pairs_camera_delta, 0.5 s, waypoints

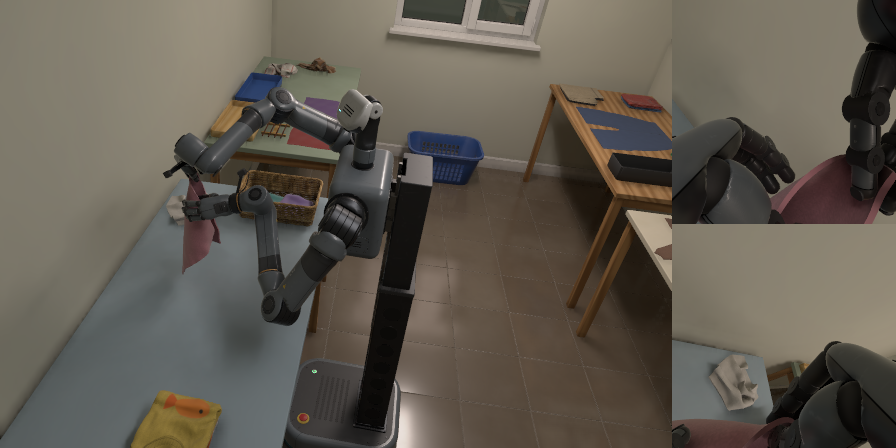R -449 -150 1715, 15 58 80, -58 -61 54, 0, tips 15 37 124, 24 50 125, 6 50 126, -13 48 121. L -449 -71 1721, -74 -12 67, 65 -40 65, 38, tips 17 -20 123, 26 -73 125, 6 -74 125, -15 -74 121. Base. Camera 2098, 9 -82 -57

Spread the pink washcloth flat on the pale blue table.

R: position x=+0 y=+0 z=+0 thumb thumb_x=+6 thumb_y=+31 thumb_z=-14 index index_x=-2 index_y=-19 index_z=-9 middle middle_x=+0 middle_y=-11 middle_z=-6 ring ring_x=-1 ring_y=+1 ring_z=+0 | L: position x=+0 y=+0 z=+0 grip=+1 thumb thumb_x=+0 thumb_y=+0 thumb_z=+0 index index_x=+0 index_y=+0 index_z=+0 ring ring_x=+0 ring_y=-1 ring_z=+1 | base forward=+0 left=+0 turn_left=+0.0
